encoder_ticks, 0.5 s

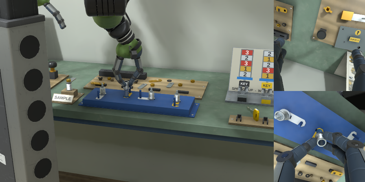R joints -43 -27 105 -36 -70 -96, 262 -122 76, -7 4 -100, -86 51 8, 9, tips 0 -12 145, 12 14 147, -12 14 146. L joints 14 -30 130 -31 -110 -77, 243 297 216, 8 -12 -99, -57 81 -15, 126, tips 0 75 145, 12 -74 147, -12 -74 147. Torso joints 833. Base. Camera -737 -1037 552, 70 62 -35, 65 -76 -1
1558,1736,3238,1633,1250,958,9,0,-12,145,12,14,147,-12,14,146,2204,1709,3528,1692,800,1170,126,0,75,145,12,-74,147,-12,-74,147,833,0,0,2048

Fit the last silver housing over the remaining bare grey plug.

1556,1749,3185,1624,1281,986,0,0,-5,143,12,7,144,-12,8,145,2204,1709,3528,1692,800,1170,126,0,75,145,12,-74,147,-12,-74,147,833,0,0,2048
